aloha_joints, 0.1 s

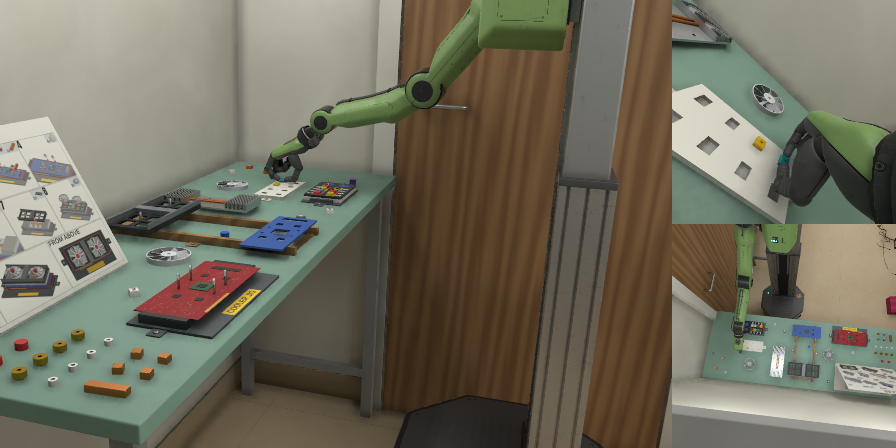R joints 31 6 45 -32 -4, 658 -241 9, 10 -14 -99, 99 1 10, 3, tips 18 33 106, 18 60 108, 7 43 65, -10 42 57. Torso joints 823. Base. Camera -4 1564 454, 26 -92 -28, -96 -28 3
[0.537, 0.108, 0.778, -0.564, -0.066, 0.03, 0.018, 0.033, 0.106, 0.018, 0.060, 0.108, 0.007, 0.043, 0.065, -0.010, 0.042, 0.057, 0.823, 0.000, 0.000, 0.000]

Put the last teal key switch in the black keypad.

[0.510, 0.111, 0.860, -0.618, -0.062, 0.00, 0.018, 0.038, 0.105, 0.019, 0.055, 0.106, 0.007, 0.044, 0.063, -0.010, 0.043, 0.056, 0.824, 0.000, 0.000, 0.000]
